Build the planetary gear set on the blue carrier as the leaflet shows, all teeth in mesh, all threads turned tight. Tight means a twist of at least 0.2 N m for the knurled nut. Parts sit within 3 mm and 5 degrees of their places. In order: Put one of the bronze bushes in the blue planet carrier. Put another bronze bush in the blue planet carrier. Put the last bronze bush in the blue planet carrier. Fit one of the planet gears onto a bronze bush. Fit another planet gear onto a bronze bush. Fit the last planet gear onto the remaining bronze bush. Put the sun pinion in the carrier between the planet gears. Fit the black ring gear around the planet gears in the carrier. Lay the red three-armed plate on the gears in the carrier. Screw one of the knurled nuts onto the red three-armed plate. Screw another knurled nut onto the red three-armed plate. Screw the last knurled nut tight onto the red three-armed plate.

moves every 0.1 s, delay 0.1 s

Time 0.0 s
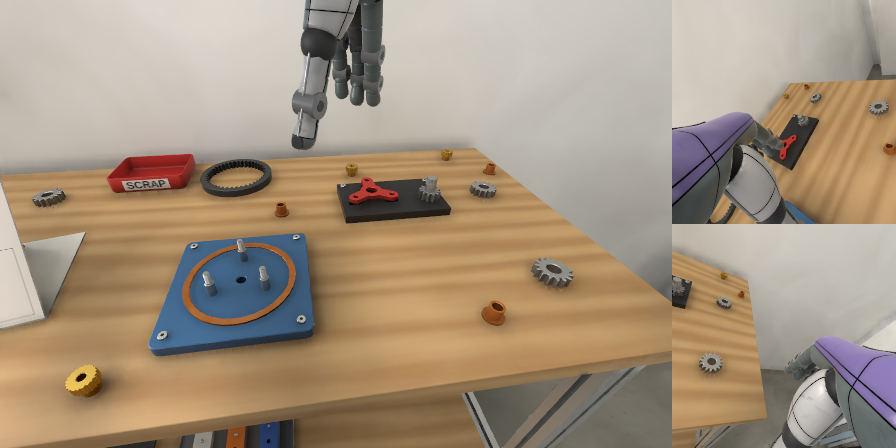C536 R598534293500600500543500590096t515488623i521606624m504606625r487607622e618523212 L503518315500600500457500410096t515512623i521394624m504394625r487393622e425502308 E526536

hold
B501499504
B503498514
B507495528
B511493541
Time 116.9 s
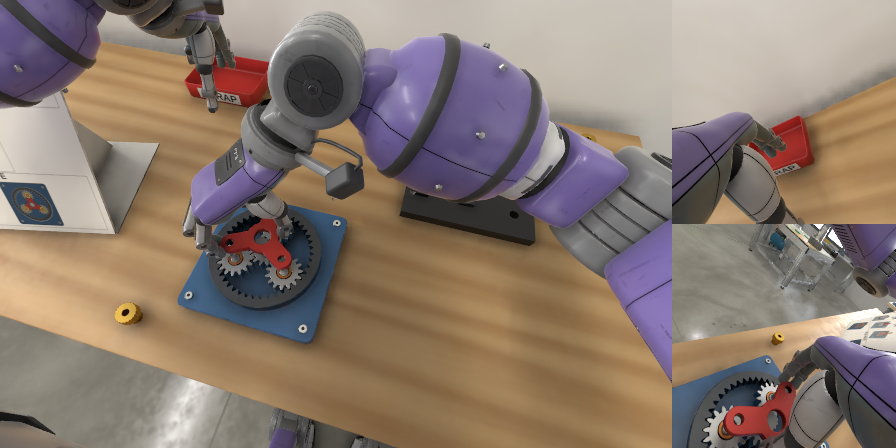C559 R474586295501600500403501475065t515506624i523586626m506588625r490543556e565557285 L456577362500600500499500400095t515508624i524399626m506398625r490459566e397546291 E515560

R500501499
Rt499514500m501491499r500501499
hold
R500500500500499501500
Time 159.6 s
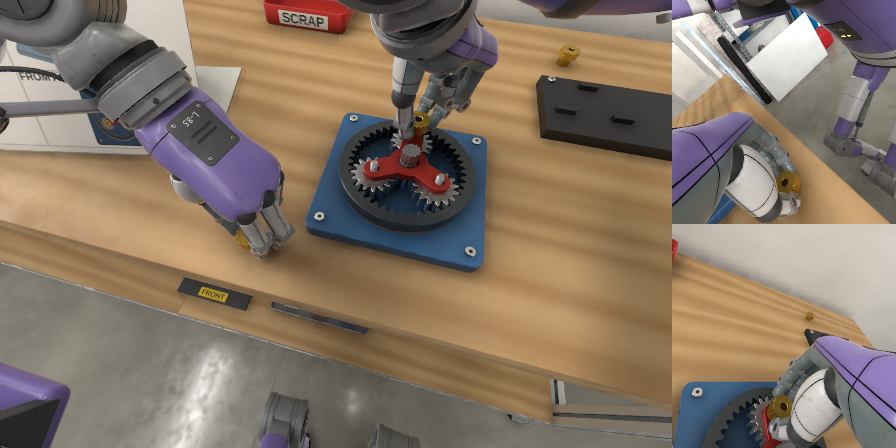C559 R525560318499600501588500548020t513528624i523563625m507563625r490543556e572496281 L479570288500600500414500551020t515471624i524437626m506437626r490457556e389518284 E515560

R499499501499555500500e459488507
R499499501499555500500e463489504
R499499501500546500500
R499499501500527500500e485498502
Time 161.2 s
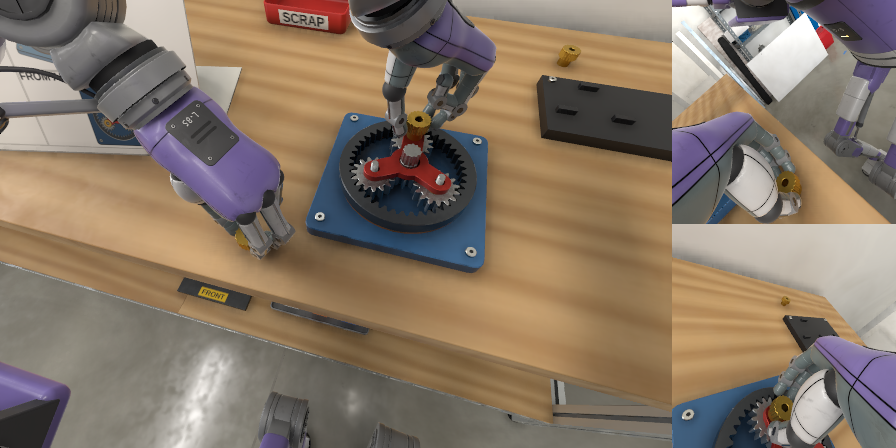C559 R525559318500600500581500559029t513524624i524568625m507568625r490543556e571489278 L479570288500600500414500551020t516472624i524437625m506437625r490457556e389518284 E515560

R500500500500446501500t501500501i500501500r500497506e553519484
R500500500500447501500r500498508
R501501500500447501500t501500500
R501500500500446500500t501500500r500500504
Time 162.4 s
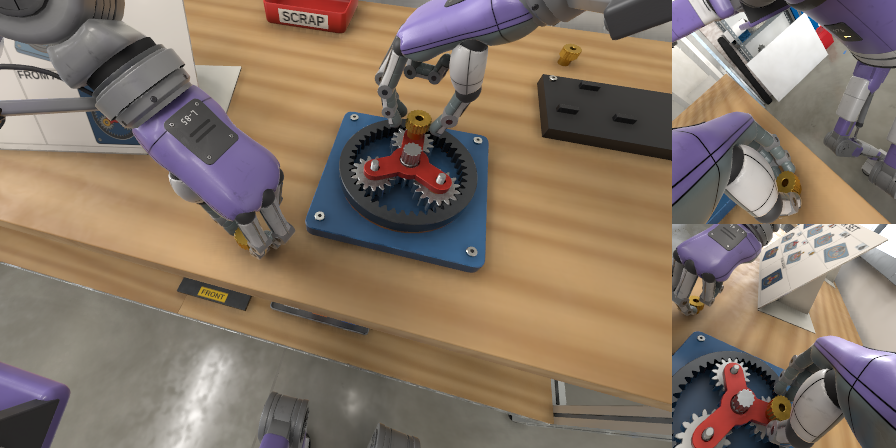C559 R525558318500600500408500540030t515524624i524569625m506569625r490540566e605512263 L479569288500600500414500551020t516472624i524437625m506437625r490457556e389518284 E515560

R500499500500455500500t500504500i500495500m500496500 Lt500488497m500505499
R499501500500474500500t500505500m500495500
Rt500505500i500495500m500495500
R500500500499499500500t500499500i500495500m500495500
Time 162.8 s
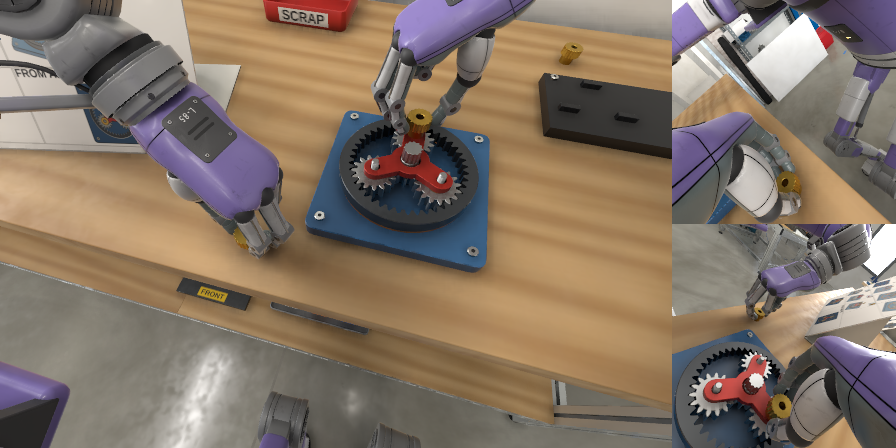C559 R525558318500600501401500489023t515527625i524565626m506565625r490540566e598521271 L479569288500600500414500551020t516472624i524437625m506437626r490457556e389518284 E515560

R500500500499509500500t500499500i500499500m500495500
R500501500500529499500t500503499i499498499m500499499
R501501500500545499500t501510498i499497499m500499499r500500499e521485477
R501500499500550500500t502514497i499495499m500498499r500500497
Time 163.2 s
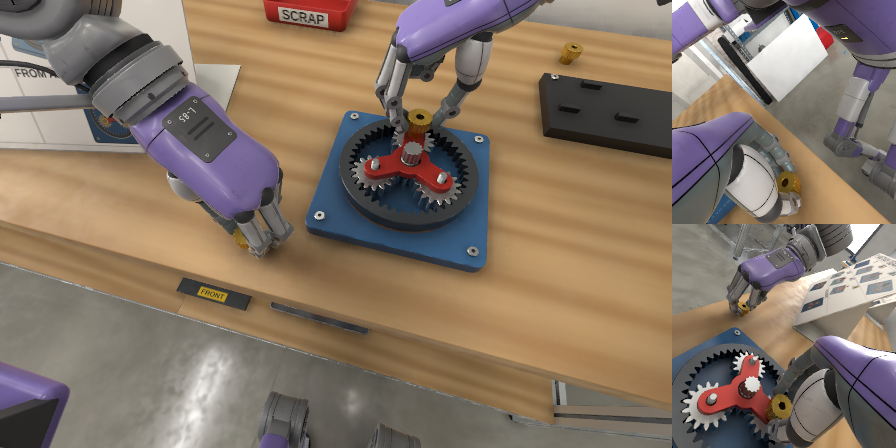C560 R525559318501600500403501525021t514527624i524564625m507563625r490540566e603519267 L479569288500600500414500551020t516472624i524437625m506437626r490457556e389518284 E515560

R500499500501550501500i499494498m499496498
R499500500501547501500i499493498m499494498r500500497e503476491
R499500500500547501500r500500497e497487501
R499499500500549500500t503512497m500496499r500500497
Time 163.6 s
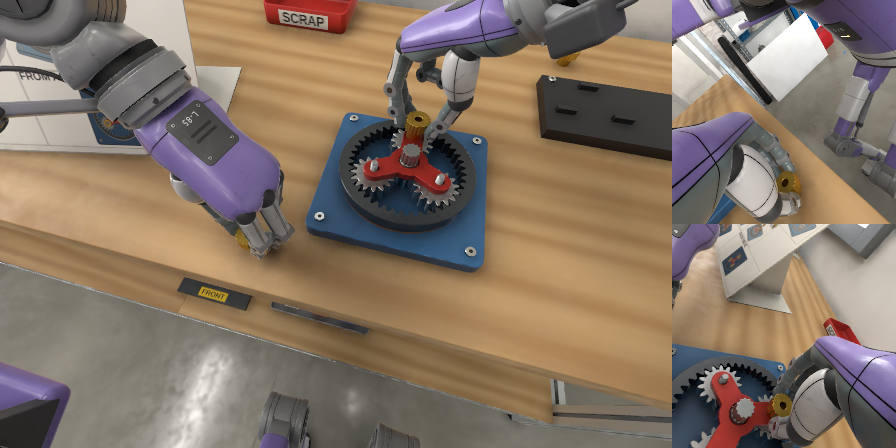C559 R525560318500600500443500582019t514529624i524563625m506562625r490540562e605511263 L479570288500600500414500551020t516472624i524437625m506437626r490457556e389518284 E515560

R499499500500552500500r500500497
R499499500500555500500
R499499501500555500500r500501497
R499499501500554499500e455482529
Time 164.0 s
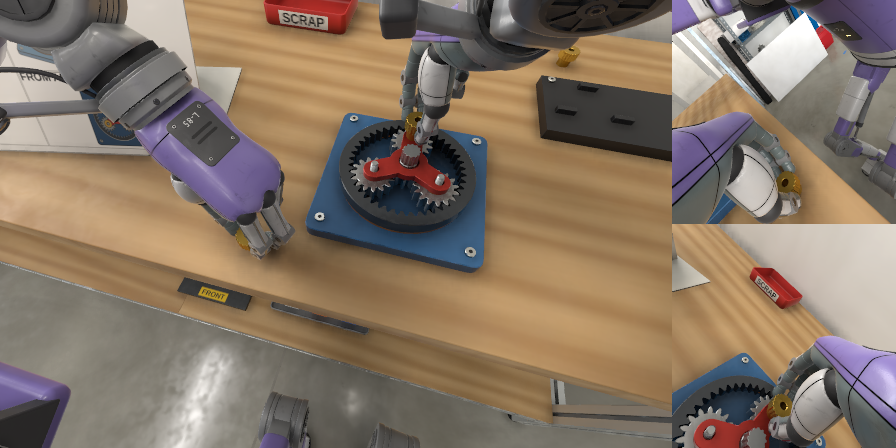C559 R525560318499600499515501599019t513528624i524563625m506563625r490540558e594507272 L479570288500600500414500551020t516472624i524437625m506437626r490457556e389518284 E515560

R499499501500555499500e450478526
R498499501500555499500r500501499e449474520
R499499501500555499500e449480517
R499499501500556499500e453482512
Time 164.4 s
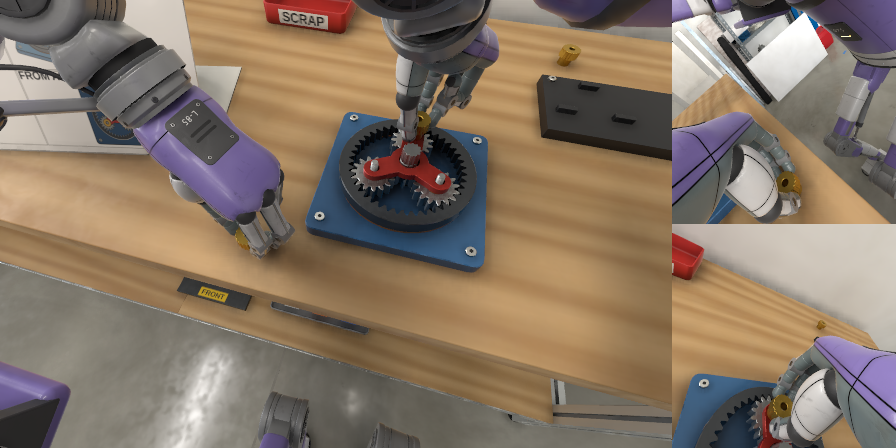C559 R525560318499600500582500558019t512528624i524563625m506563625r490542556e574498281 L479570288500600500414500551020t516472624i524437625m506437626r490457556e389518284 E515560

R499499501499555499500t506513497m500495498r500501499e457485508
R499499500499555499500e461487505
R499499501499554500500e466492504
R499499501500539500500
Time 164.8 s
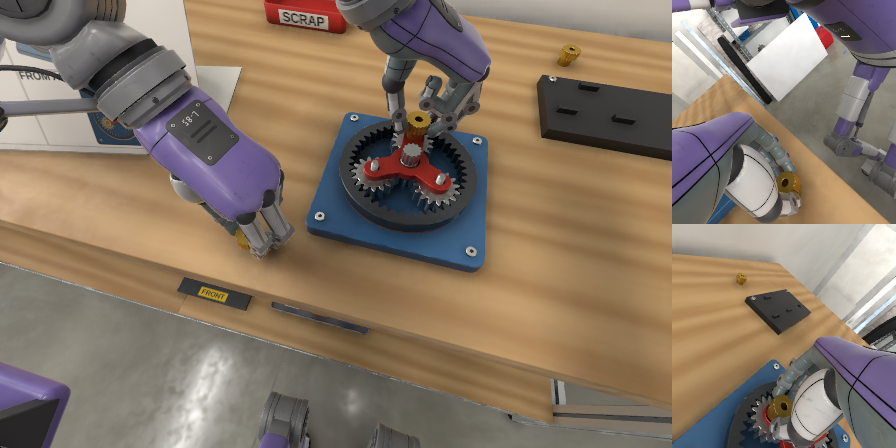C559 R525560318500600500599500483019t512529624i524563625m506563625r490543556e559493283 L479570288500600500414500551020t516472624i524437625m506437626r490457556e389518284 E515560

R499499501500518500500
Rt508512497m500493497
hold
Rt507511497
